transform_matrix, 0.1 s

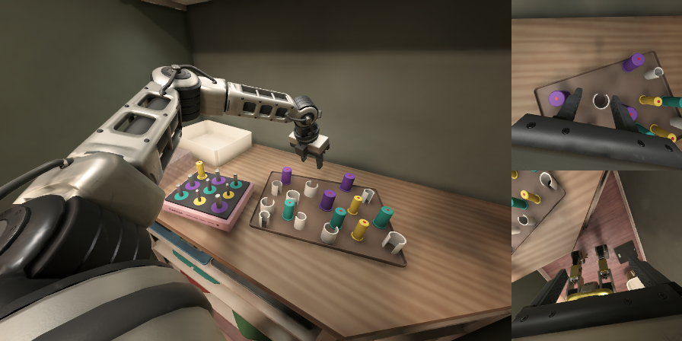R 317 -126 270, 0 0 -100, 0 -100 0, 110. L 600 276 134, 46 -4 -89, -8 -100 0, 52. Base. Head 44 34. Camera 104 62 435, 60 58 -56, 70 -72 0
right matrix: 1.000 0.000 0.000 0.317 0.000 -1.000 -0.001 -0.126 0.000 0.001 -1.000 0.270; gripper: 0.110
left matrix: 0.883 -0.084 0.462 0.600 -0.074 -0.996 -0.040 0.276 0.463 0.001 -0.886 0.134; gripper: 0.052
base: 0.000 0.000 0.000
head: 0.771 0.591

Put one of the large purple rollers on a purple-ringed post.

right matrix: 1.000 0.000 -0.001 0.317 0.000 -1.000 0.000 -0.126 -0.001 0.000 -1.000 0.270
left matrix: 0.867 -0.052 0.496 0.636 -0.046 -0.999 -0.026 0.234 0.497 -0.001 -0.868 0.128; gripper: 0.053
